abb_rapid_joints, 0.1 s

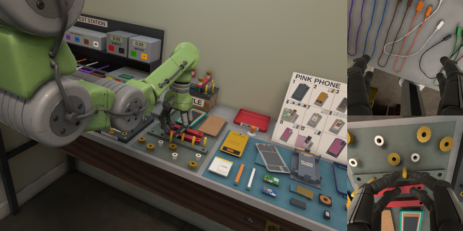R joints -4 4 54 47 131 133 40, 561 -166 48, 0 0 -100, -9 100 0, 17, tips 18 -16 147, 18 17 147, -18 16 147, -18 -16 147. L joints 34 10 76 22 127 138 -147, 496 480 146, 0 0 -100, 50 -87 0, 126, tips 18 74 147, 18 -74 147, -18 -74 147, -18 74 147. Torso joints 736. Base. Camera -100 -525 498, 77 43 -46, 54 -84 11
T_ROB_R: MoveAbsJ [-3.6,4.5,54.1,46.6,131.3,132.7,39.8], vmax, fine, tool0;
T_ROB_R: g_MoveTo 17.2;
T_ROB_R: Set_thumb [18.4,-16.4,146.5];
T_ROB_R: Set_index [18.4,16.8,146.8];
T_ROB_R: Set_middle [-18.4,16.5,146.6];
T_ROB_R: Set_ring [-18.4,-16.5,146.6];
T_ROB_L: MoveAbsJ [34.2,9.8,75.9,22.4,127.3,138.4,-147.2], vmax, fine, tool0;
T_ROB_L: g_MoveTo 126.1;
T_ROB_L: Set_thumb [18.4,74.0,146.6];
T_ROB_L: Set_index [18.4,-74.1,146.5];
T_ROB_L: Set_middle [-18.4,-74.1,146.5];
T_ROB_L: Set_ring [-18.4,74.1,146.5];
Set_torso [735.9];
Set_base [0.0,0.0,0.0];

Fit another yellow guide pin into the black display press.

T_ROB_R: MoveAbsJ [-3.6,4.6,53.8,46.6,131.5,132.4,40.1], vmax, fine, tool0;
T_ROB_R: g_MoveTo 7.5;
T_ROB_R: Set_thumb [18.4,-11.4,146.5];
T_ROB_R: Set_index [18.4,11.8,146.8];
T_ROB_R: Set_middle [-18.4,11.5,146.6];
T_ROB_R: Set_ring [-18.4,-11.5,146.6];
Set_base [0.1,0.1,0.0];
